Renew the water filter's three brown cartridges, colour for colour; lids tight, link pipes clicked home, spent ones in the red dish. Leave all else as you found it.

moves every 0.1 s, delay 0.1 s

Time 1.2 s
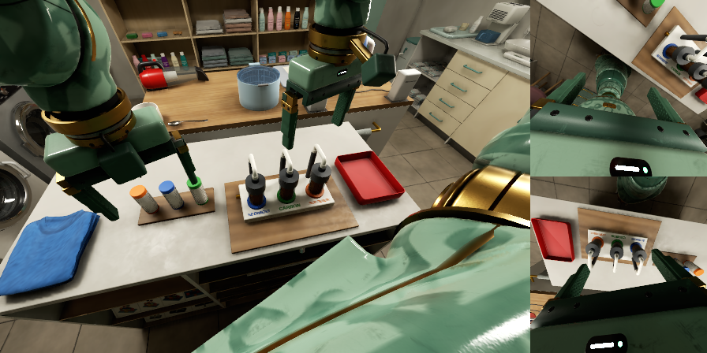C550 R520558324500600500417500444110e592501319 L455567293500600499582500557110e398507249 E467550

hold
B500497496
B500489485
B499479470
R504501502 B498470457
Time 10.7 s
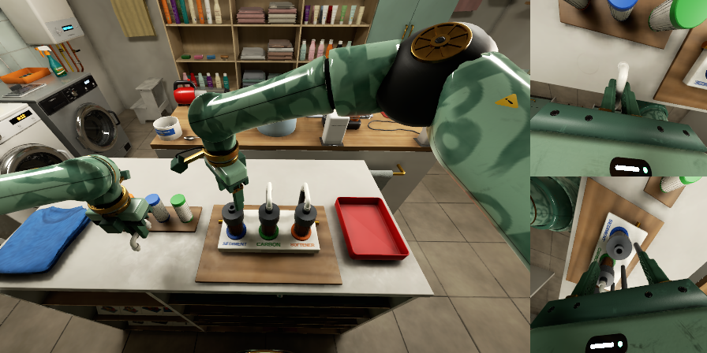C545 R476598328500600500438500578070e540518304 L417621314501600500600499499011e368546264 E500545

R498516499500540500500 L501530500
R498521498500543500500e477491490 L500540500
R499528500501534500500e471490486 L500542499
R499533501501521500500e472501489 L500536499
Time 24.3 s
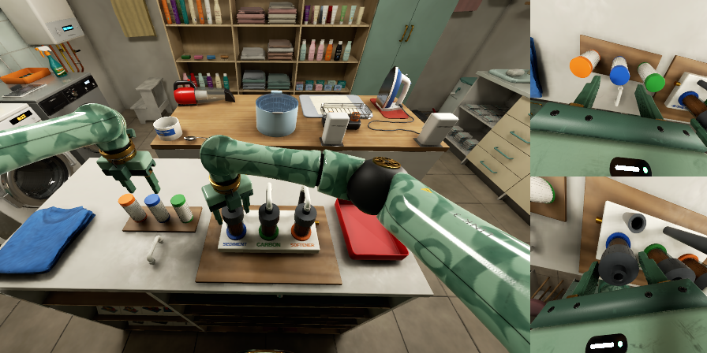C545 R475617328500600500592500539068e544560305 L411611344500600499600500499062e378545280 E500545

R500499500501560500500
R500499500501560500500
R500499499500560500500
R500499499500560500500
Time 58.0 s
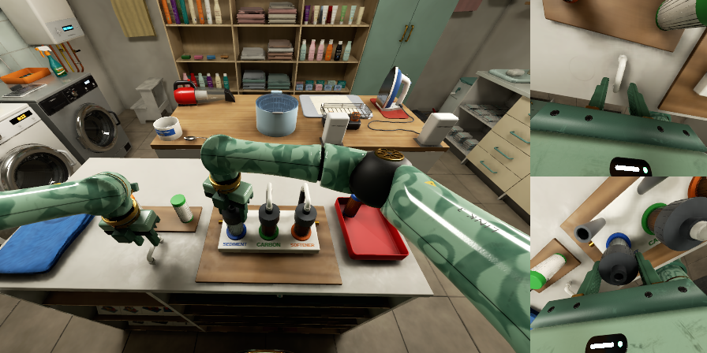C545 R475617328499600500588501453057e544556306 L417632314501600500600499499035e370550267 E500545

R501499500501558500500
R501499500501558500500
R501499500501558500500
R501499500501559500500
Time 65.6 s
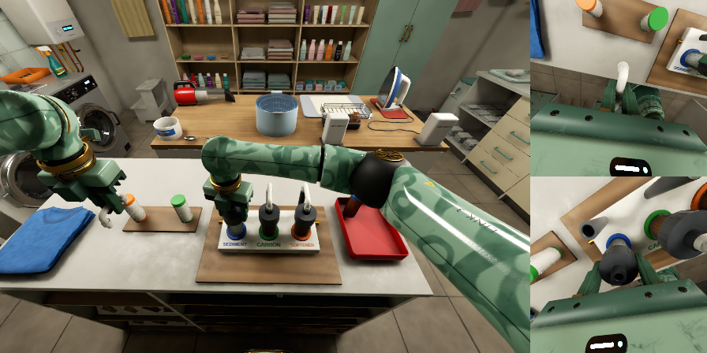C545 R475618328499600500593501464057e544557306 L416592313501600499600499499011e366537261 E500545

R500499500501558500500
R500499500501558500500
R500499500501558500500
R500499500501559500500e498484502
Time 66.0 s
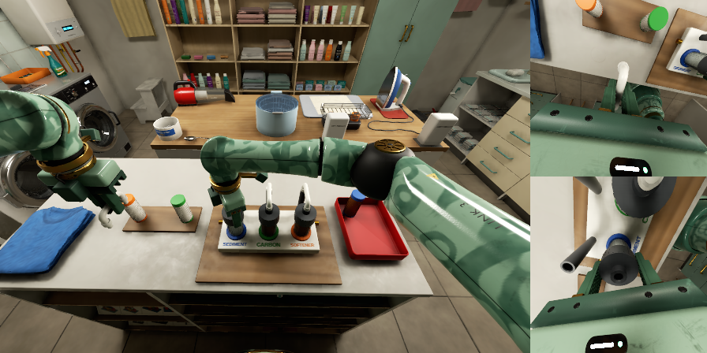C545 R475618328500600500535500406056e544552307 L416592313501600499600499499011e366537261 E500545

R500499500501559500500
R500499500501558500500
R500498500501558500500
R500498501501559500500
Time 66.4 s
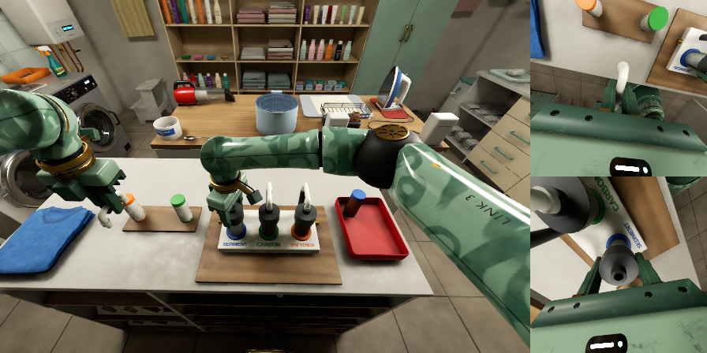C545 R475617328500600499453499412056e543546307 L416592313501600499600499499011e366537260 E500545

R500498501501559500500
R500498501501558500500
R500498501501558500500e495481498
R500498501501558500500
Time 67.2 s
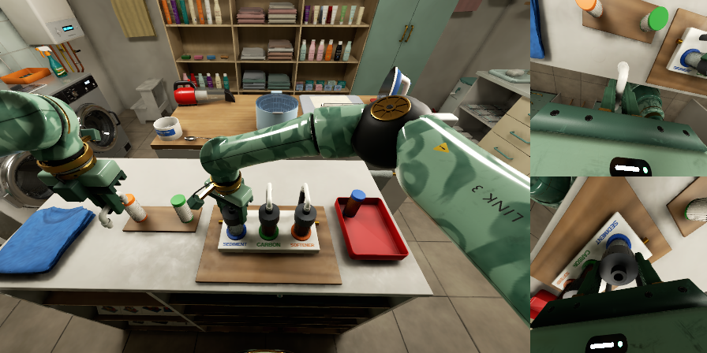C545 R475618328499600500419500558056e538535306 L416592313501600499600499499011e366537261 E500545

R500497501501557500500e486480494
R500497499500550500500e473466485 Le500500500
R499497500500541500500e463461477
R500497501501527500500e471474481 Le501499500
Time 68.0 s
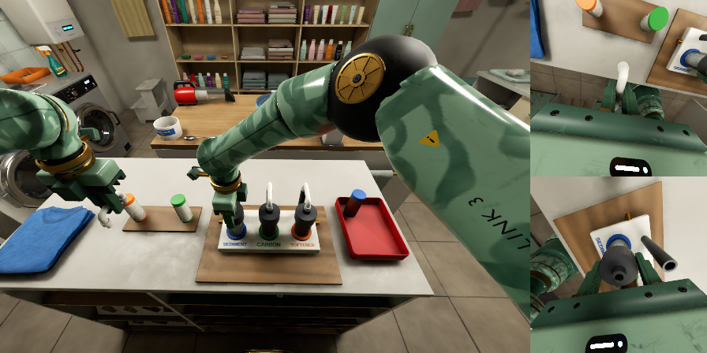C545 R475618328500600500506500600057e525520298 L416592313501600499600499499011e366536260 E500545

hold
R501499499500501500500
R500500499
R500500499500497500500
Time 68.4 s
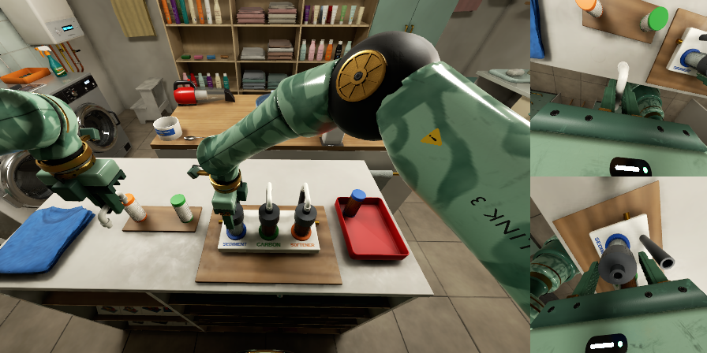C545 R475617328500600501507499600068e525519298 L416592313501600499600499499011e366536261 E500545

R500500499500483500500e511507507
R500500499500468500500e522520516
R501501499500459499500e529528517
R501501500500461499500e524532515
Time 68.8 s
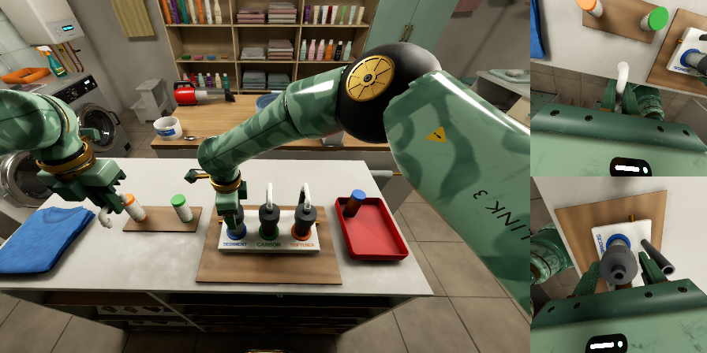C545 R475618328499600500484500599068e530523301 L416592313501600499600499499011e366536261 E500545

R501500501500475500500
R500499500500491500460
R500500499500499500460
R500500499500501500460
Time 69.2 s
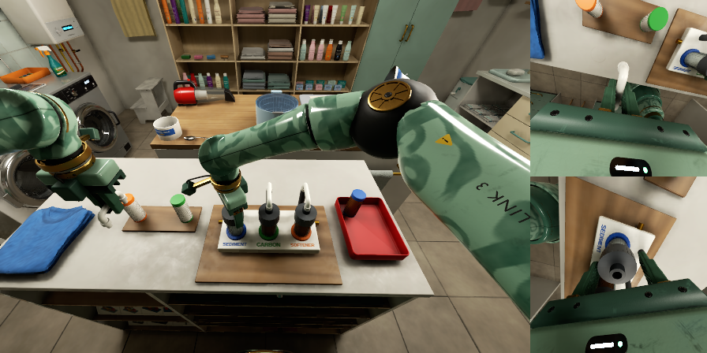C545 R475617328500600500448500585067e536531305 L416592313501600499600499499011e366536260 E500545

R500500501500501500490
R500500500500503500490
R500500500500513500490
R500500500500525501500
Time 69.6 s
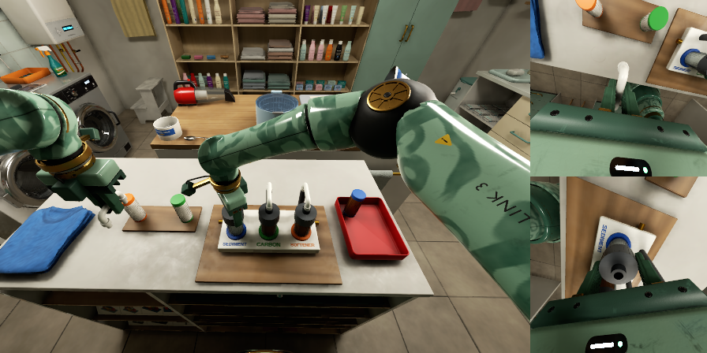C545 R475617328500600500449500586057e536531305 L416592313501600499600499499011e366536261 E500545

R499500500500532501500
R499500500501530500500e486482492
R499499501501521500500e485482492
R499499501
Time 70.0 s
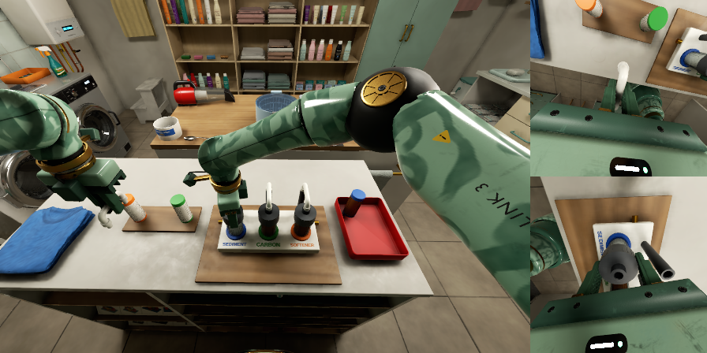C545 R475618328500600500483500599057e533528304 L416592313501600499600499499011e366536261 E500545

hold
hold
R500499501501503500511
hold
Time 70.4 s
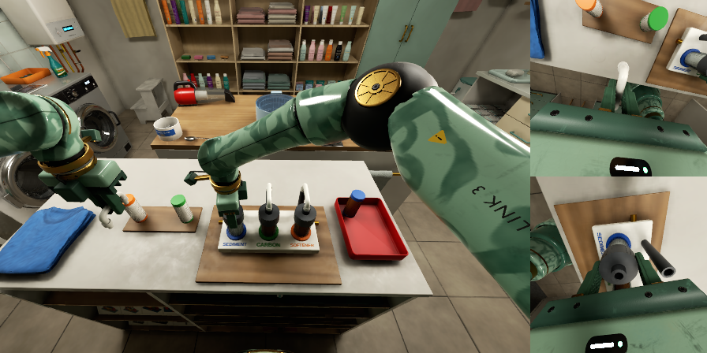C545 R475618328500600500487500599057e532526303 L416593313501600499600499499011e366536261 E500545

hold
hold
R500498499
R500491499500500500500
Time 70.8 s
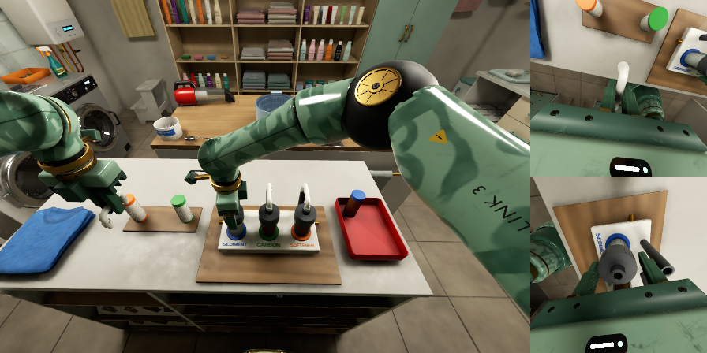C545 R475618328500600501489499599068e531526303 L416593313501600499600499499011e366536261 E500545

R500480500500498500500
R500463500500496500500
R501449499500494500500 L502499500
R507450498499494500500 L508499503
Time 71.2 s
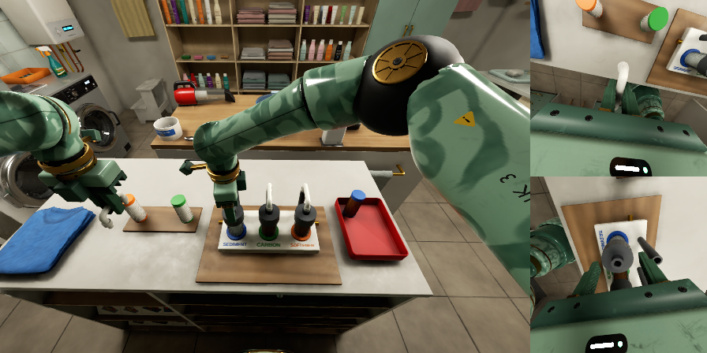C545 R475607328500600501485499599068e533520302 L416593313501600499600499499011e366536261 E500545

R516459497499495500500 L517499507
R534475496 L533499513
R551490494 L547499519
R562498492 L556499522501500500500
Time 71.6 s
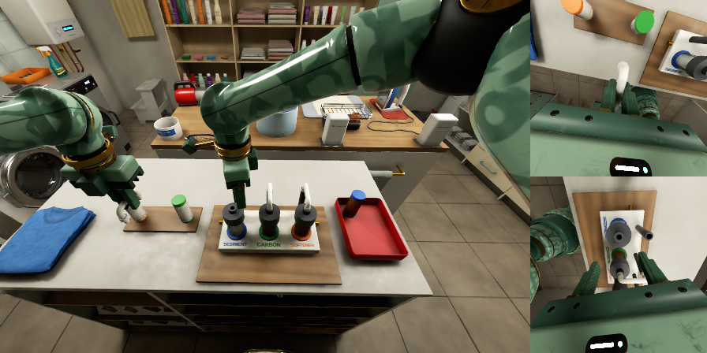C545 R485593327500600501480499598068e543509301 L425593317500600499600500500011e370535268 E500545

R565500492 L558499523
R565499491 L558498523501500499500
R565500490 L558498523
R565500490 L558499523
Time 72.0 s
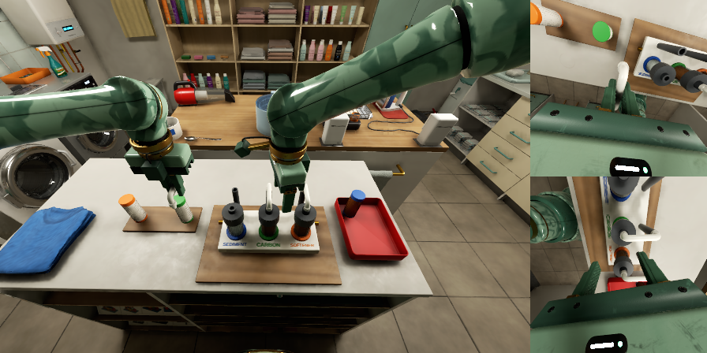C545 R511592324499600501480499598068e566502299 L448592327500600499600500500011e385532287 E500545

R565500491 L556502522
R566500491 L549512516
R565501490 L539523509
R562501490 L526525504
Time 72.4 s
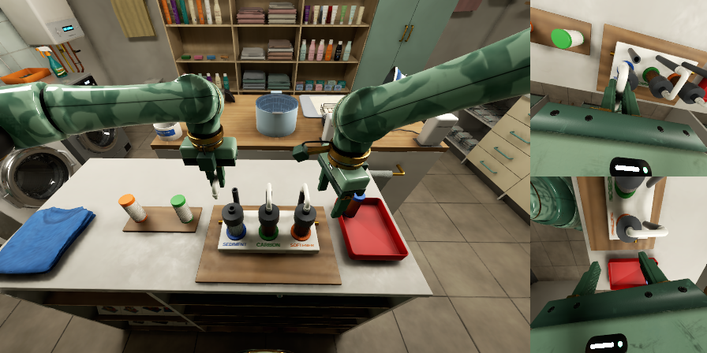C545 R538592321499600501480499598068e589501291 L470596335500600499600500499011e405532301 E500545

R557500491499499499500e551516469 L515519501
R545500493e542522475 L506510500
R530501495e530522483 L501504500
R515500498 L499500500
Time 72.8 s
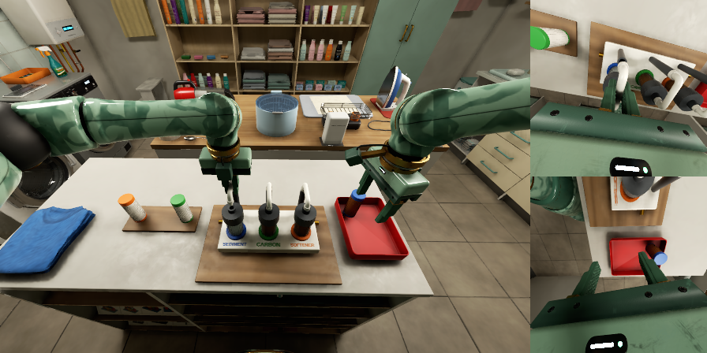C545 R559592319499600501479499598068e610506279 L476602336500600500600500499011e411537304 E500545

hold
hold
hold
L500504500
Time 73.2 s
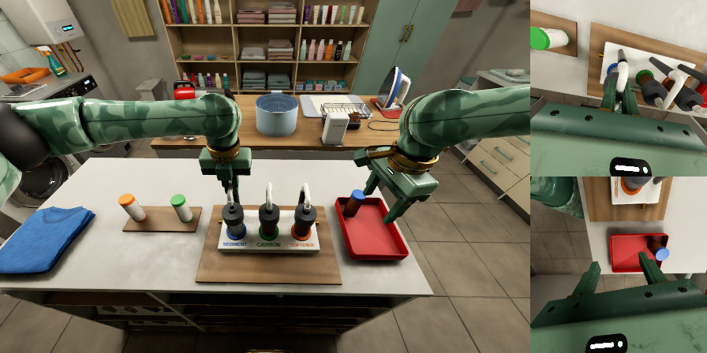C545 R561592318500600500479500598068e614509277 L476602336501600500600499499011e412537304 E500545

L500508500500500499500
R500500499 L500510500
L500509499
L500506499
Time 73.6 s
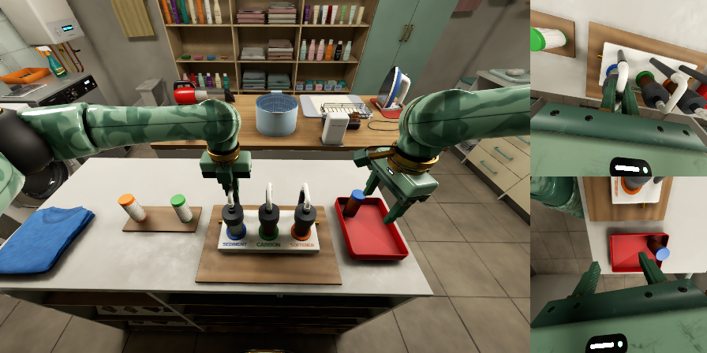C545 R561592318500600500479500598068e614509277 L476605336501600500600499499011e411539304 E500545

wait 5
L499499500
hold
hold
L499504500
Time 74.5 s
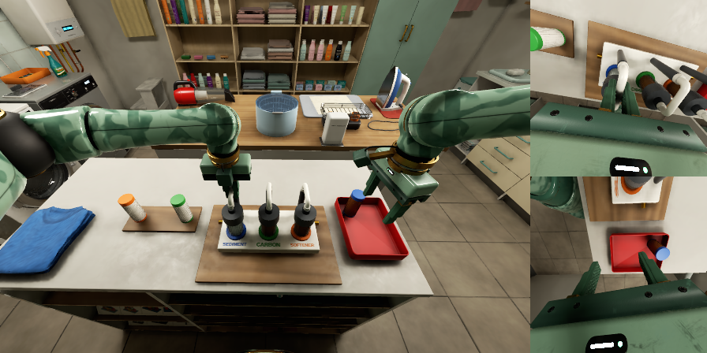C545 R561592318500600500479500598068e614509277 L476606336502600500600498500011e411540304 E500545

L499508500
L499511500
L499510500
L499511500
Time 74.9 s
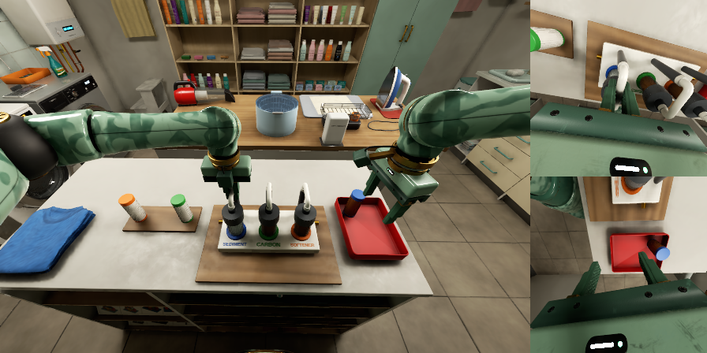C544 R561592318500600500479499598068e614509278 L476608336502600500600498500011e411541305 E500545

L499509500
L499506500
L499503500
L499500500
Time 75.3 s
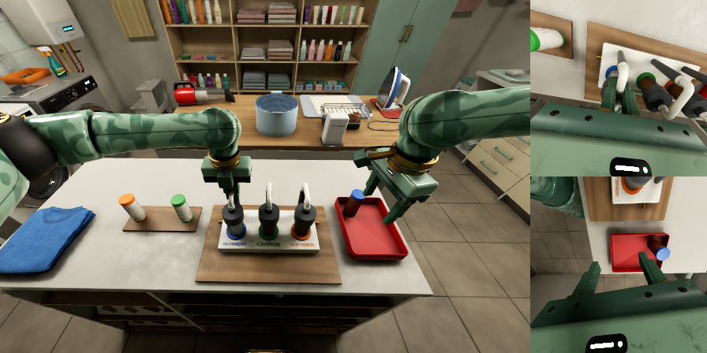C545 R561592318500600500479500598068e614509278 L476608336502600501600498499011e411541304 E500545

L499497500
L499496500
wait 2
L499497500
L499498500500500500523
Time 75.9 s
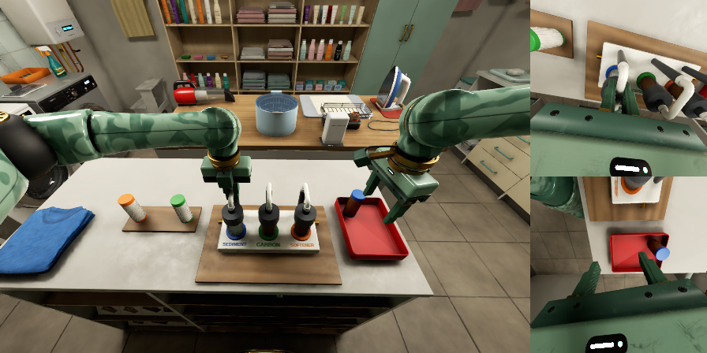C545 R561592318500600500479500598068e614509277 L476608336501600500600499500011e411541304 E500545

hold
hold
L500500500
L500499500
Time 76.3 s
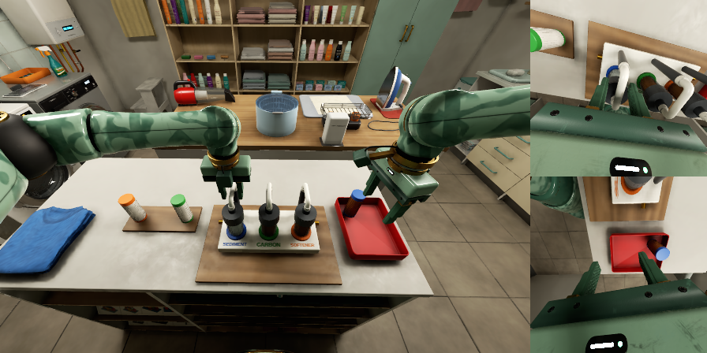C545 R561592318500600500479500598068e614509277 L475608336502600500600498500034e411541304 E500545

L500492499
L500483499
L502473499
L506468499
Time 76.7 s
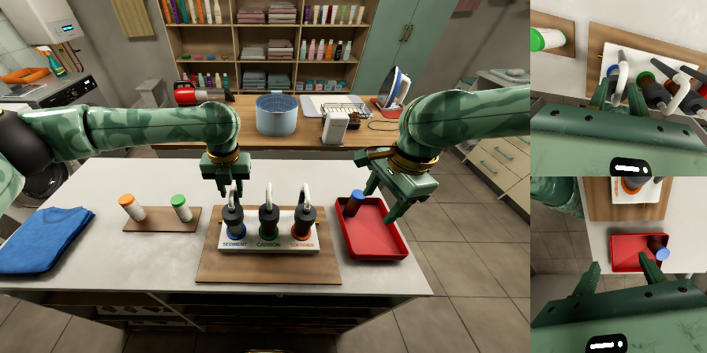C545 R561592318500600500479500598068e614509277 L475605336501600500600499499034e411539304 E500545

L518476499
L533489499
L546498499
L551500499
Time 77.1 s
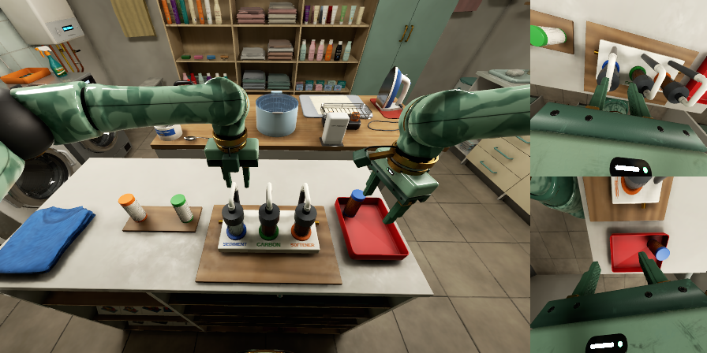C545 R561592318500600500479500598068e614509277 L483596336501600500600499500034e417533306 E500545

L540500499
L526500498
L512500499
L504500500500500500500
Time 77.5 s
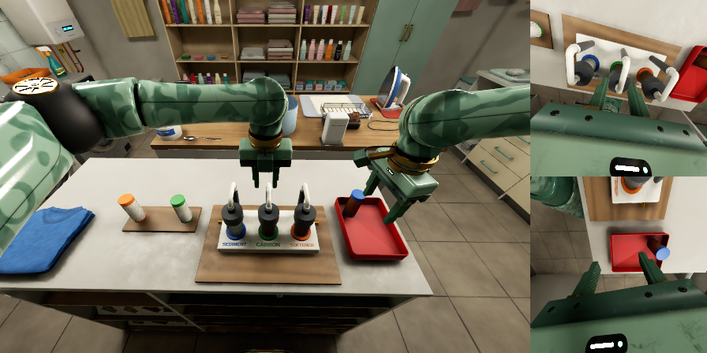C545 R561592318500600500479500598068e614509277 L499596336501600500600499500034e432532308 E500545

L500500500
hold
hold
hold
L500505500
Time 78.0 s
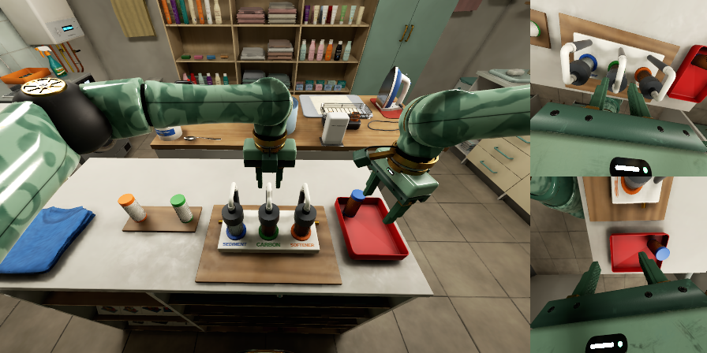C545 R561592318500600500479500598068e614509277 L500596336501600500600499500034e434533309 E500545

L500512500
L500520500
L500524500
L500522499
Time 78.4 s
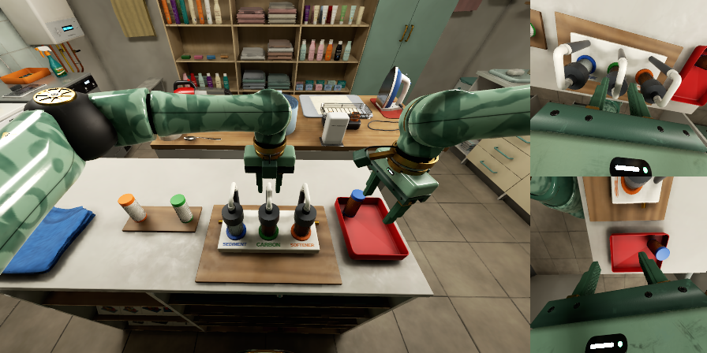C545 R561592318500600500479500598068e614509277 L500602336501600499600499500034e434535309 E500545

L500516499
L500508499
L500502499501500500466
hold
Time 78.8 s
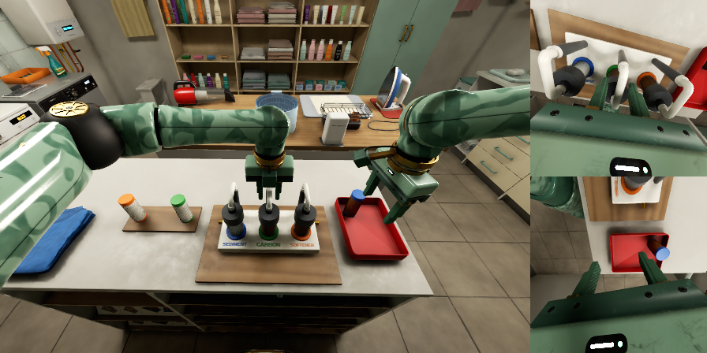C545 R561592318500600500479500598068e614509277 L500608336501600499600499500034e434540309 E500545

hold
L499499500
L499498500
L499492500
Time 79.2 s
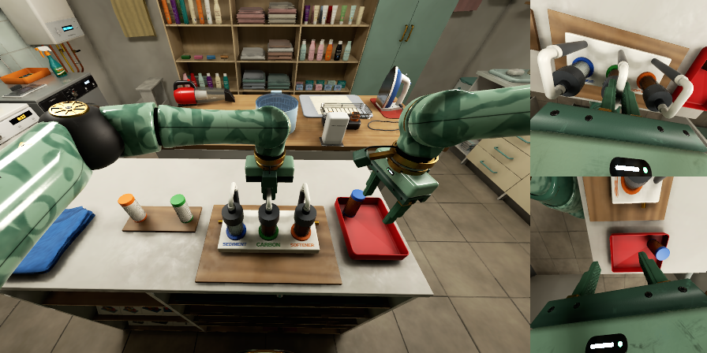C545 R561592318500600500479500598068e614509277 L500608336501600500600499500011e434540309 E500545

L500485500
L500472500
L498463499
L492463496e491481498
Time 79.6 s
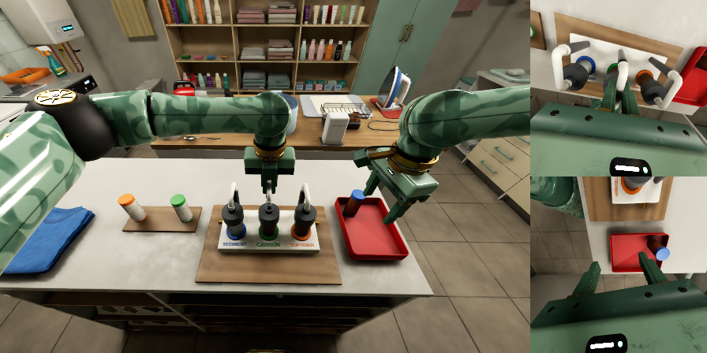C545 R561592318500600500479500598068e614509277 L500599336501600500600499500011e434536309 E500545

R498500500 L483471492e482485497
R491500501500499500500 L467484487
R480500503500497500500 L452497482
R462501507500494500500 L443503478
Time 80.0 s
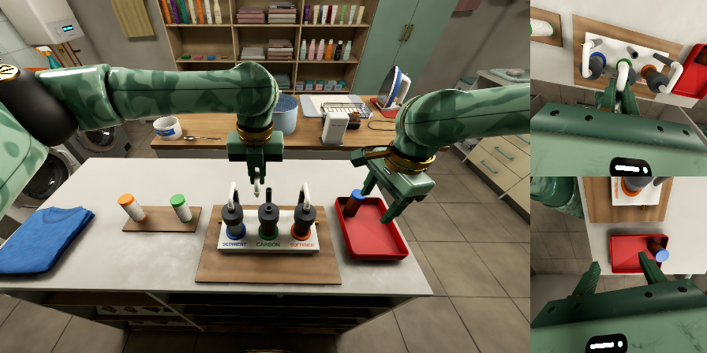C545 R559592318500600500478500598068e613509278 L490589332501600501600499500011e425529307 E500545

R447503509500492500500 L441505477
R439504510501490500500 L441506478
R437504511501490501500 L444508478
R436503511500490501500 L449514480
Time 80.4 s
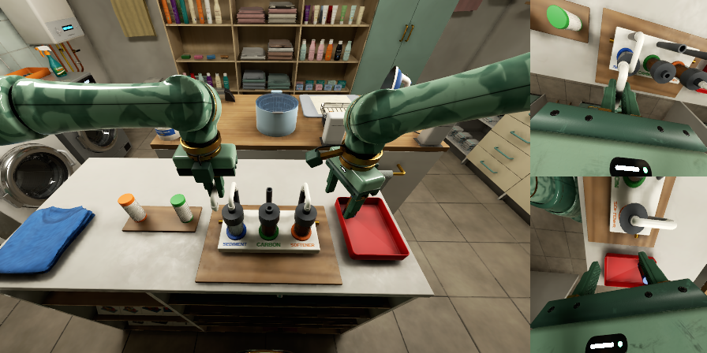C545 R537593322500600500466500594068e598507290 L467591323501600501600499500011e402529299 E500545

R436503511500490501503 L454522483
R438504511501490501500 L460532486
R442504510501490501500 L467540489
R455502507501492501500 L474547492500500501500
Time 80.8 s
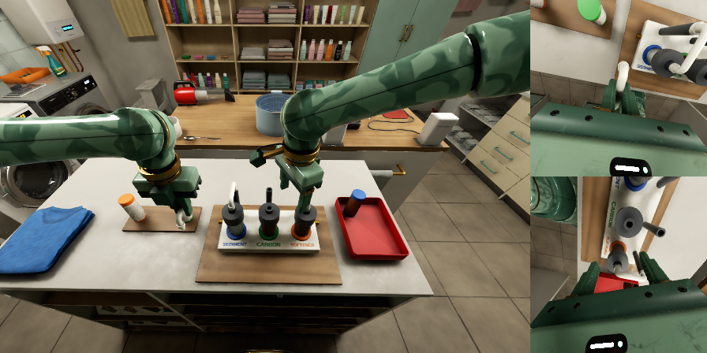C545 R511595326500600500453500588071e575509301 L449602316501600500600499500011e385535287 E500545

R470501505501495501500 L480549494
R487500503 L486538496
L491524497
R500499500 L496511498
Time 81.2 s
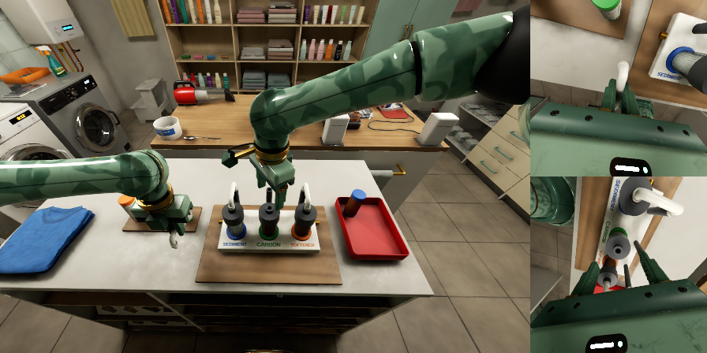C545 R500596328499600500448499585071e563512304 L441619314501600500600499499011e379545282 E500545

R500500499500500500500 L499504499
hold
hold
R500505500500512500500 L501506500
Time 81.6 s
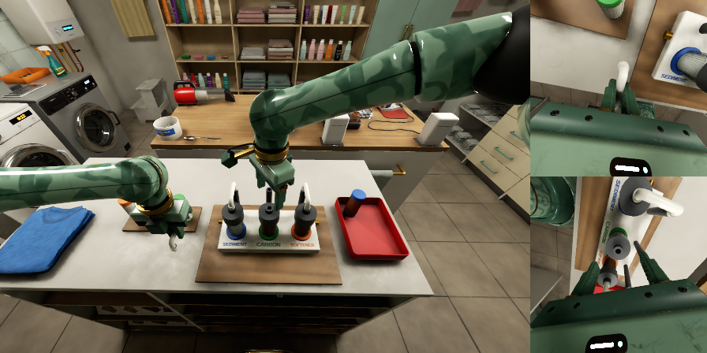C545 R500596328499600500448499585071e563512304 L441621314501600500600499500011e379547281 E500545

R500512499500525500500 L501515500
R500520498500537500500e482491497 L500529500
R500525497500542500500e460475488 L500539500
R500531499500533500500e454481488 L500541500
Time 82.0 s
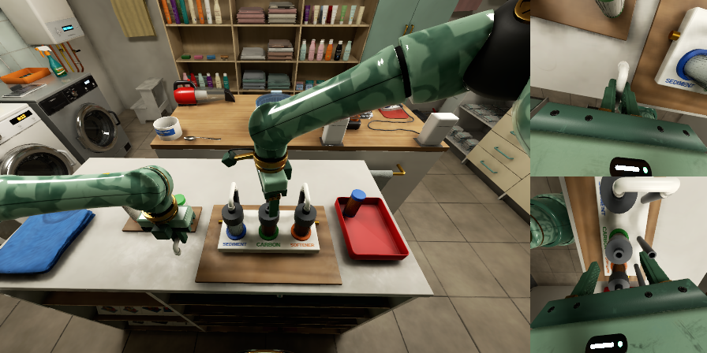C545 R500603327500600500485500599071e558511304 L441630314500600499600500500011e380551282 E500545

R500534502501519500500e465500495 L500535499
R501531501e480512502 L501525499
R502523500500502500500 L501515500
R501512499
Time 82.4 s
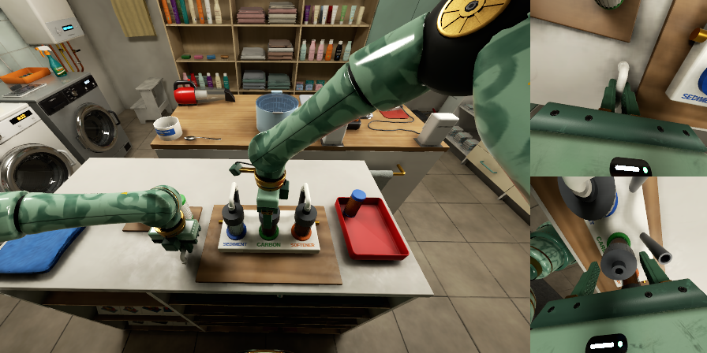C545 R500616328500600500510500599071e544509301 L441643314501600500600499499011e383558282 E500545

R500504498501500500460 L500501499500500500523
R499500499501499500460
R500499499500499500460
R499499499500500500490
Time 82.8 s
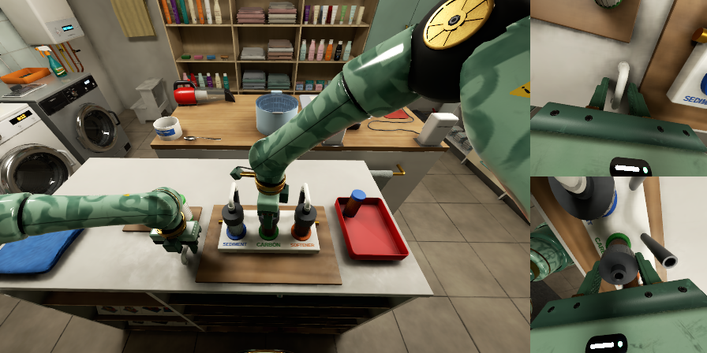C545 R500618328500600500510500599057e543511302 L441644314501600500600499499034e383559282 E500545

R499499499500497500490 L500498499
R499499499500483500490 L500490499
R500499498500467500500 L500479500
R500499498499453500500e527519511 L500461500
